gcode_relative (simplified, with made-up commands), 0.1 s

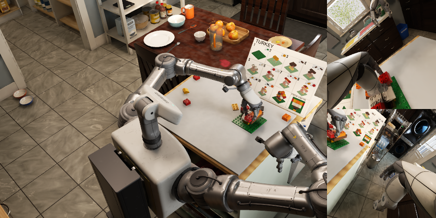R 503 -260 156, 0 0 -100, 100 0 0, 74, tips 11 6 134, 25 96 135, 7 96 135, -11 43 71. L 643 59 101, 0 0 -100, -8 100 0, 15, tips 15 -27 134, 17 -69 136, 7 -48 68, -12 -47 60. Base. Camera -313 -732 1291, 38 64 -67, 80 -59 -11

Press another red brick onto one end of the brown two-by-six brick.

T1 G91 G1 X0.0 Y0.0 Z0.0 A0.0 B0.0 C0.0 S74.9
T2 G91 G1 X1.1 Y0.5 Z-1.0 A0.0 B0.0 C0.0 S0.1
